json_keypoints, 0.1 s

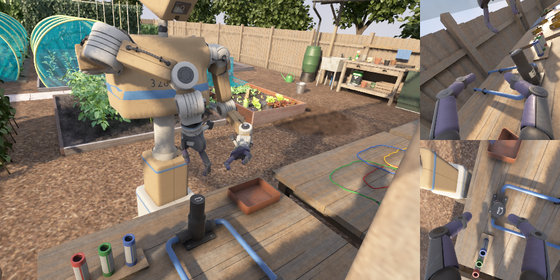R 421 -98 304, -14 22 -96, 98 17 -11, 67, tips 0 -42 146, 0 42 147. L 395 117 223, 62 -78 4, -65 -54 -54, 52, tips 0 35 146, 0 -34 147. Base. Camera 973 -485 730, -70 56 -44, 60 80 6
{"right": {"points": [438.3, -124.5, 419.6, 378.2, -105.4, 308.6, 463.8, -90.2, 299.3], "thumb": [0.0, -42.4, 146.2], "index": [0.0, 41.7, 146.6]}, "left": {"points": [320.8, 210.7, 218.8, 372.0, 97.3, 203.7, 418.5, 135.9, 242.7], "thumb": [0.0, 34.7, 145.7], "index": [0.0, -33.9, 146.5]}, "base": [0.0, 0.0, 0.000]}

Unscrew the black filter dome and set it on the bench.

{"right": {"points": [436.9, -117.5, 400.0, 387.0, -113.3, 282.5, 473.3, -100.1, 278.8], "thumb": [0.0, -42.6, 146.3], "index": [0.0, 42.1, 146.7]}, "left": {"points": [312.7, 162.0, 235.0, 346.7, 44.9, 206.1, 407.1, 80.5, 223.5], "thumb": [0.0, 35.0, 145.7], "index": [0.0, -34.2, 146.6]}, "base": [0.0, 0.1, 0.000]}
